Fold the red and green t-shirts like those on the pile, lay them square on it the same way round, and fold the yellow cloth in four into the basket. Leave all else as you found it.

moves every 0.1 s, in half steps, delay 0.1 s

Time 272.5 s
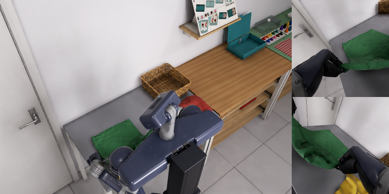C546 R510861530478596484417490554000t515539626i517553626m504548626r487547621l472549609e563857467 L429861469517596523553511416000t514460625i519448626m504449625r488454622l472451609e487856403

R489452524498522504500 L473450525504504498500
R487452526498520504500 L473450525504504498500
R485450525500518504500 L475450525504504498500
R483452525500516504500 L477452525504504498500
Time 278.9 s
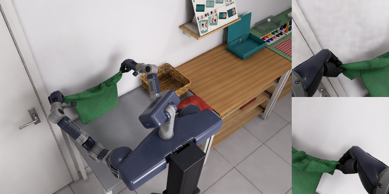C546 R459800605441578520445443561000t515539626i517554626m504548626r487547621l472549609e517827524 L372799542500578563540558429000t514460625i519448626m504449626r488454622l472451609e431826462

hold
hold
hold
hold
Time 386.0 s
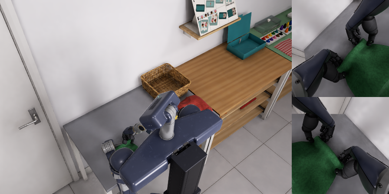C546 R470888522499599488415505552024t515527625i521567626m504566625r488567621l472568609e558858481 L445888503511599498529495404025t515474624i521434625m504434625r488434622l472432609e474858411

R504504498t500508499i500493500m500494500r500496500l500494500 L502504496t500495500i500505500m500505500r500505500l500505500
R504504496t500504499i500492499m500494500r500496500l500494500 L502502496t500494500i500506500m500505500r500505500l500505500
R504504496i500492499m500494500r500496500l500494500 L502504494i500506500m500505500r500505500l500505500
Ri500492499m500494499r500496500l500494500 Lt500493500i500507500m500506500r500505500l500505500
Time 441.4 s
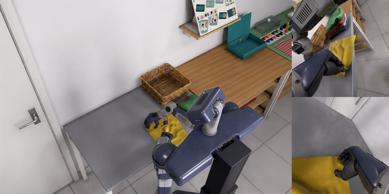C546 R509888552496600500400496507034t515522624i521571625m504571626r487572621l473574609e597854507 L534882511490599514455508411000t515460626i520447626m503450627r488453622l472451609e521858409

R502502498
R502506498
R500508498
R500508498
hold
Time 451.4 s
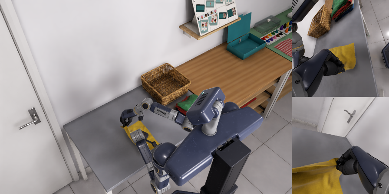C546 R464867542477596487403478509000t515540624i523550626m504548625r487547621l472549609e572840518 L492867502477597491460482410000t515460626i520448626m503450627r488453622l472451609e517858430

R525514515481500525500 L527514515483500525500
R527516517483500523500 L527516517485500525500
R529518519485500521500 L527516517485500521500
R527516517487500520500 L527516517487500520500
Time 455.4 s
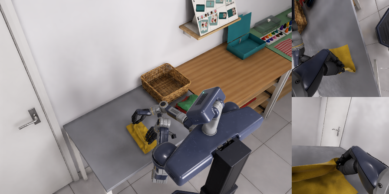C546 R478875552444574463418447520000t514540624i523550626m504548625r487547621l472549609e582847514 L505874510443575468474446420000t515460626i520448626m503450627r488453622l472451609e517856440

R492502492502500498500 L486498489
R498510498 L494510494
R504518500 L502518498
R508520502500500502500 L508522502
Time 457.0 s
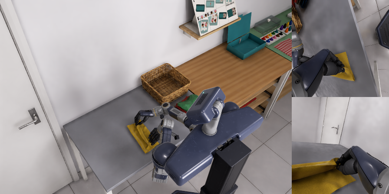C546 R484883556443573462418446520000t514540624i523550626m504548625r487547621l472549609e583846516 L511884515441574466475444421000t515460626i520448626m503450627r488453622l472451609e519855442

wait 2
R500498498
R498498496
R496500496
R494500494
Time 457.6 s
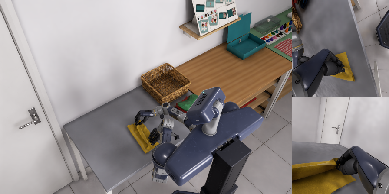C546 R483883556443573462418446520000t514540624i523550626m504548625r487547621l472549609e582846516 L511884515441574466475444421000t515460626i520448626m503450627r488453622l472451609e519855442

R492500494 L500500498
R492502492 L500500498502500498500
R494502492
R494502494 L500500498
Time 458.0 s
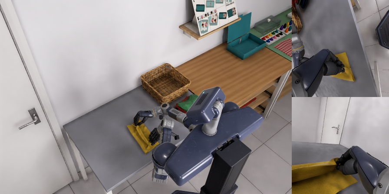C546 R482884555443573462418446520000t514540624i523550626m504548625r487547621l472549609e581846515 L511884515442575467474445421000t515460626i520448626m503450627r488453622l472451609e518856442

R496500494
R498498496
hold
hold
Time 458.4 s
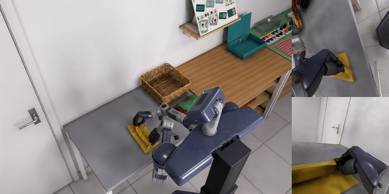C546 R481884554443573462418446520000t514540624i523550626m504548625r487547621l472549609e581846515 L511884515442575467474445421000t515460626i520448626m503450627r488453622l472451609e518856442

hold
R502498498m500496498r500501500 L502498498t502476491
R504498500t502511496i498496498m500502500r500506501l499505501 L504498500t501485495i501506498m501501498r499494501l499495501
R508498502t501495499i499510501m500511500r499514501l499514501 L506498502t501503498i501491501m500491498r499487501l499488501
R510496504500500502500t501485500i500517501m501516501r499520501l500521500 L506498502t500515499i501483500m500485500r499480500l500481501
R510496504t501482500i499518499m501519500r501514500l501515499 L506498502500498502500t500518498i500483499m500482499r501485500l501482499
R510496504t500487501r501508499l501507499 L506498502i500488499r501492499l501489499
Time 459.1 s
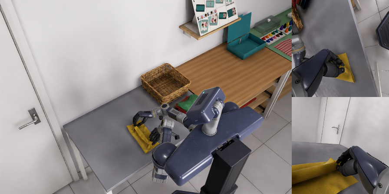C546 R482884555442572462419446520022t515528624i522565626m504564625r487566622l472569610e582846516 L512884516442574467475445420022t515472625i521434626m504436626r487434622l472432610e519855443

R510496504t500495500i499505499m500506500r501505499l501504499 L506498502t500505499i500496499r501495499l501495499
R508496504 L506498500t500501500
R508496502 L506498500
R508496502 L506498502
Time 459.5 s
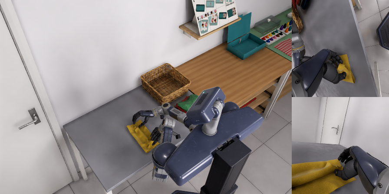C546 R484884556442572462419446521032t515523624i521570625m504571625r488570621l472572609e583846516 L513883516442574467475445420032t515477624i521430625m504429625r488430621l472427609e519855444

R508498502
R506498502 L504500500
hold
hold
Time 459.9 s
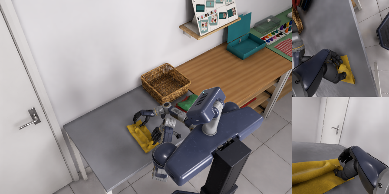C546 R485884557442572462419446520033t515523624i521570625m504570625r488571621l473572609e583846516 L514883517442574466475445420032t515477624i521430625m504429625r488429621l472427609e519855444

hold
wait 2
R504496500 L502496500
R508494502 L506494502
R514490507 L510492504
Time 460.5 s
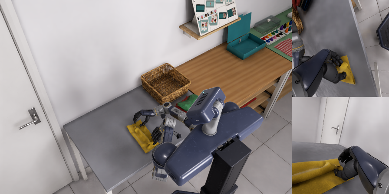C546 R486883558442572462419446520033t515523624i521570625m504570625r488571621l473572609e583847516 L515883517442574466475445420032t515477624i521430625m504429625r488429621l472427609e519855445

R518486509 L514488509500502500500
R520482511502500498500 L518482511
R522478513 L522478511
R520474511502500496500 L522474511502500498500
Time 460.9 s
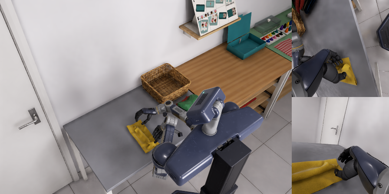C546 R490880560443573462418446520033t515523624i521570625m504570625r488571621l473573609e586847516 L518880519441574467475445421032t515477624i521430625m504429625r488429621l472427609e520853449

R518472509502500494500 L518472509504500496500
R516470505504500492500 L516470505506500492500
R514466505508500490500 L516470501506500490500
R512466502508500488500 L516466501508500488500
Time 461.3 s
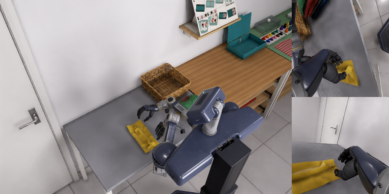C546 R494874563446576464416450519033t515523624i521570625m504570625r488571621l473573609e588848517 L522874521445577469472448419032t515477624i521430625m504429625r488429621l472427609e521852451

R510466500508500488500 L516466499511500486500
R508468498508500488500 L512470496509500486500
R504474498508500488500 L508474496506500488500
R502480498506500492500 L506480496506500492500
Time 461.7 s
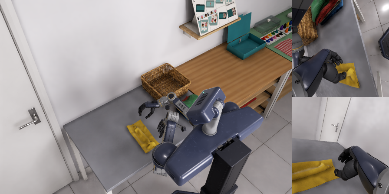C546 R496868563453583470412456516033t515523624i521570625m504570625r488571621l473573609e589848517 L525868522452584475468457416032t515477624i521430625m504429625r488429621l472427609e521852452

R500486496504498496500 L504488498504500496500
R500494496
hold
hold
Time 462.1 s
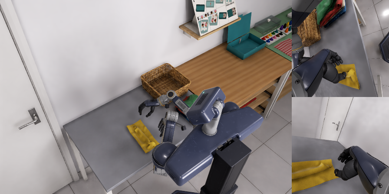C546 R496866563456585472410458514033t515523624i521570625m504570625r488571621l473573609e589847518 L526866522455586477466459415032t515477624i521430625m504429625r488429621l472427609e521852451

hold
R498498496502498496500t500491500i500509500m500509500r500509500l500507500 L498496494502500498500
R494498494502496492500t500483500i500517500m500516500r500517500l500518500 L494494490502498496500
R488498488506494488500t500483500i500517500m500517500r500517500l500515500 L489494486504498494500
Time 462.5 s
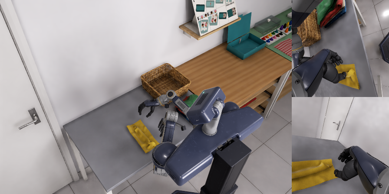C546 R496866563459587472409461513050t515515624i521579625m504579625r488580622l472582610e589847519 L525865521456587477466461414032t515477624i521430625m504429625r488429621l472427609e521852451

R485498483509492482500i500510500 L485490479506498490500
R481498479511488476500l500502500e483476529 L479488473506498488500
R479500477513486474500l500501500 L475486469509498486500
R479502475513484472500l500501500 L471486469511498484500
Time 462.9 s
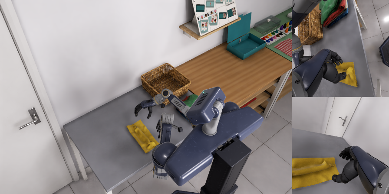C546 R492867559478595477402478500071t515504624i521589625m504589625r488590622l472591609e585842524 L521863515465592483464470412032t515477624i521430625m504429625r488429621l472427609e519855445

R479504473513484472500l500501500 L467488467513498484500
R479506473513486474500 L463490465515498483500
R481506469513486474500 L461492462515498483500
R481508467515484475500 L457492462517498483500
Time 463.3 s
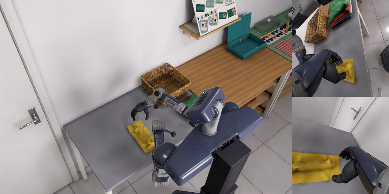C546 R488868554498599484401496489071t515504624i521589625m504590625r488590622l472591609e578836527 L514861509477597491463483409032t515477624i521430625m504429625r488429621l472427609e519857435

R483510465515484475500 L455494464519498483500
R485512463517484477500 L453496464521498483500
R488516461517484477500 L453496462521496483500
R490518462517484479500 L453494462521496481500
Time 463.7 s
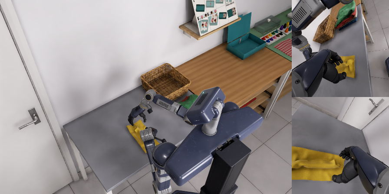C546 R486871547518598497404517478071t515504624i521589625m504590625r488590622l472591609e570831528 L504860502490599506463502407032t515477624i521430625m504429625r488429621l472427609e521859423

R491518464515486483500 L451496462523498481500
R493520470513488486500 L451498462523498483500
R497520478510490488500 L453500462521500485500
R501520486 L453502462519500485500
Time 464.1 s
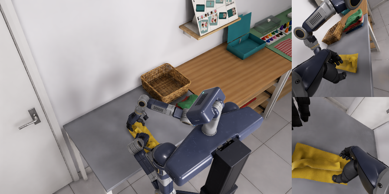C546 R484876541529595509409530471071t515504624i521589625m504590625r488590622l472591609e565829526 L494860495503597523466523409032t515477624i521430625m504429625r488429621l472427609e525858416

R504520496 L453504464517500487500
R508522502500500500500 L453506468516500489500
R510522506 L451508470516500491500
R514518507 L449510472516500493500
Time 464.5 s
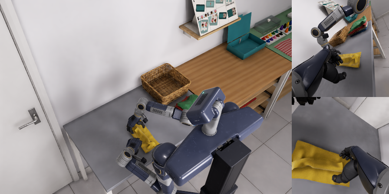C546 R485881541530595509410531471071t515504624i521589625m504590625r488590622l472591609e566830525 L483861488512593536469538413032t515477624i521430625m504429625r488429621l472427609e526858418

R518514509 L451510472516498493500
R523508515 L459510474514498495500
R527502517 L467510479510500496500
R523500515 L476506487506500496500
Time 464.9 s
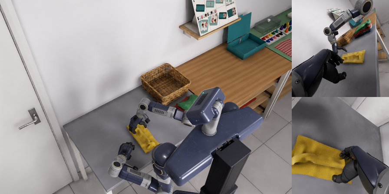C546 R490883545530595509409531471071t515504624i521589625m504590625r488590622l472591609e570833525 L473863483516587547472549418032t515477624i521430625m504429625r488429621l472427609e523859422

R518500509 L488502494504500498500
L496502496
R504498500
hold
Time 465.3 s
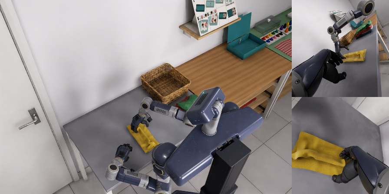C546 R491883545530595509409531471071t515504624i521589625m504590625r488590622l472591609e571834526 L472864482517586548472550418032t515477624i521430625m504429625r488429621l472427609e522859424

hold
hold
R502498500
R504498502 L504498500
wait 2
L504500500
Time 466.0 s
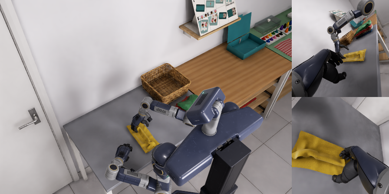C546 R492883546530595509409531471071t515504624i521589625m504590625r488590622l472591609e571833526 L472863482516586547472550418032t515477624i521430625m504429625r488429621l472427609e522859423

hold
hold
R504500500
R508500502
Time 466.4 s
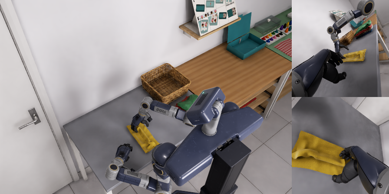C546 R492883546530595509409531471071t515504624i521589625m504590625r488590622l472591609e571834526 L472864482516586547472550418032t515477624i521430625m504429625r488429621l472427609e522859423

R514498509
R520498513
R523500515
R527500517
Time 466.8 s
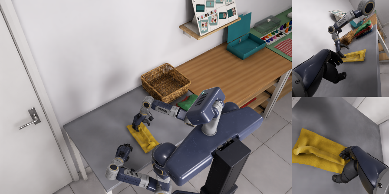C546 R496883549530595509409531471071t515504624i521589625m504590625r488590622l472591609e574835527 L472864482517586547472550418032t515477624i521430625m504429625r488429621l472427609e522859423

R527498517
R527498519
R527498519
R527496519
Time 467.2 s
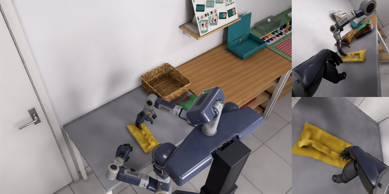C546 R501883553530595509409531471071t515504624i521589625m504590625r488590622l472591609e578836527 L472864482517586547472550418032t515477624i521430625m504429625r488429621l472427609e522859423

R525494517
R525490515
R522482513
R518476511
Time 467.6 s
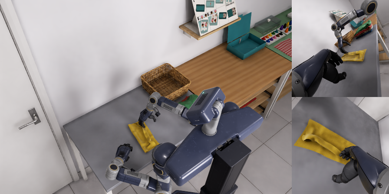C546 R506880557530595509409531471071t515504624i521589625m504590625r488590622l472591609e581837528 L472864482516586547472550418032t515477624i521430625m504429625r488429621l472427609e522859423

R514474507e510492512
R510476504
R506482502
R504490500
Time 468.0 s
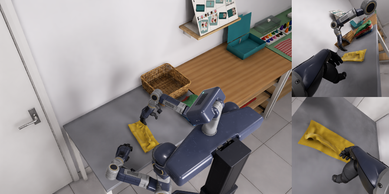C546 R508876558530595509409531471071t515504624i521589625m504590625r488590622l472591609e582836530 L472864482516586547472550418032t515477624i521430625m504429625r488429621l472427609e522858423

R504494500
hold
hold
hold
R508496496500502504500t500510500i500492500m500492500r500492500l500492500 L500498506498500500500t500499500r500503500l500504500
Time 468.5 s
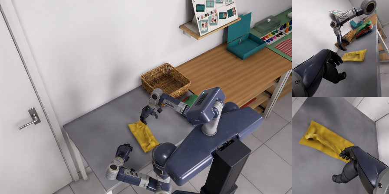C546 R508875558530595509409531471071t515504624i521589625m504590625r488590622l472591609e582836531 L472864482516586547472550418032t515477624i521430625m504429625r488429621l472427609e522858423

R516492493500504506500t500513500i500488500m500488500r500488500l500488500 L497498518496500502500t500494499i500502500m500501500
R528484489498508510500t500512500i500488500m500488500r500488500l500489500 L497496534494500504500t500497500m500503500
R539476486497512514500t500510500i500489500m500489500r500489500l500496500 L496496548490500504500t500497500i500501500m500501500
R547472482495514516500t500503500i500498500m500499500r500495500l500497500 L496496562488500504500t500492498i500504499m500502499
